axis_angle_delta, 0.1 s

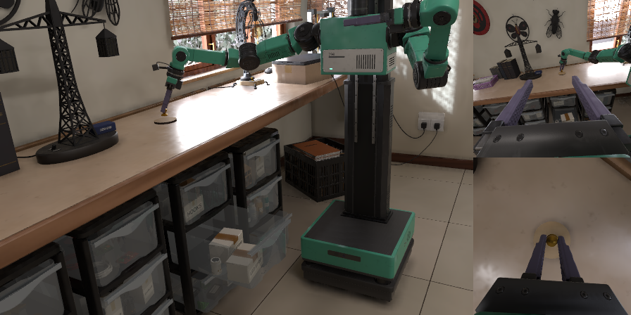R 422 -691 612, 22 -34 -91, -86 -52 -2, 23. L 497 118 913, 1 -100 -7, -100 0 -6, 80. Camera 1741 507 968, -79 -52 -32, -52 85 -8

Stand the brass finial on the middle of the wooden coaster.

right position: 0.0 -0.2 -0.7; rotation: -0.24 0.23 -0.94 1.2; gripper: 0.0
left position: 0.0 0.0 0.0; rotation: -0.69 -0.63 -0.35 0.1
